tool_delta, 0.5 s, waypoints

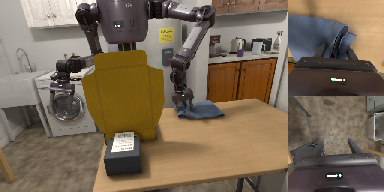R -469 309 782, -20 93 -31, -98 -22 -1, 81. L 199 416 822, 19 98 1, -98 19 -2, 63. Base. Camera 436, -3 35 94, 100 8 0

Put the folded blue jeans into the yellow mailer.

R500500500 L500498504504499500487 B500500500
